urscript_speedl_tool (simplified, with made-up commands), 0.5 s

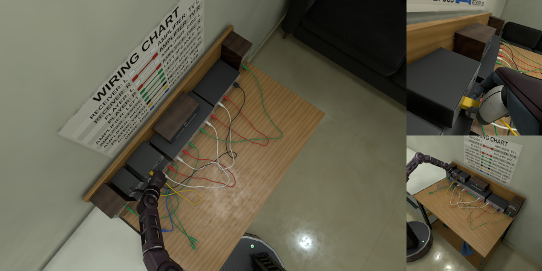R -226 1117 105, -36 89 27, 60 0 80, 3, tips 8 28 104, 13 50 105, 6 38 52, -8 36 47, -18 35 43. Base. Camera 1240, 0 97 24, 100 0 0

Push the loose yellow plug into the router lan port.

speedl(in_tool([0.003, 0.000, 0.000, 0.00, 0.01, 0.00]), a=5)
rq_move(255)
set_thumb([0.000, -0.002, 0.002])
set_index([-0.001, 0.000, 0.001])
set_middle([0.000, 0.000, 0.000])
set_ring([0.000, 0.000, 0.000])
set_little([0.000, 0.000, 0.000])
set_base([0.000, 0.000, 0.000])
